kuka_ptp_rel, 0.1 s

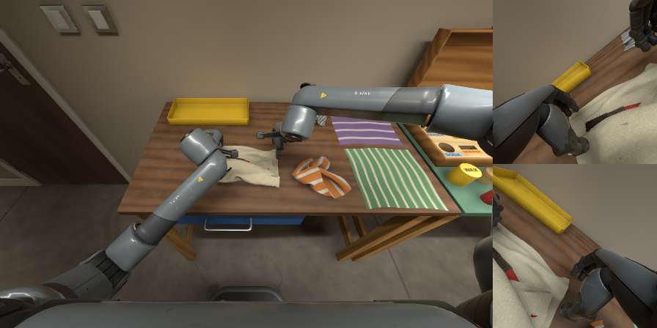R joints 82 60 -88 100 -125 57 -106, 588 -111 920, 1 0 -100, 100 -3 1, 55, tips 17 10 124, 27 80 125, 6 82 125, -16 82 121. L joints 16 22 -35 112 -5 -77 46, 581 104 904, 17 0 -99, -99 -1 -17, 53, tips 17 -12 124, 27 -81 125, 6 -82 125, -16 -82 121. Torso joints 668. Base. Head 0 52. Camera 125 0 1416, 62 0 -79, 0 -100 0

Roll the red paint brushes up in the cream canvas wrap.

R: PTP_REL {A1 0.17, A2 0.76, A3 0.08, A4 0.92, A5 0.17, A6 0.22, A7 0.05}
R: GRIP(51.1)
L: PTP_REL {A1 -0.55, A2 0.05, A3 -0.41, A4 -0.18, A5 -0.83, A6 0.89, A7 0.46}
L: GRIP(49.2)
L: SET_thumb({thumb_x 0.0, thumb_y 8.5, thumb_z 1.0})
L: SET_index({index_x 0.0, index_y -4.1, index_z 1.0})
L: SET_middle({middle_x 0.0, middle_y -1.4, middle_z 0.7})
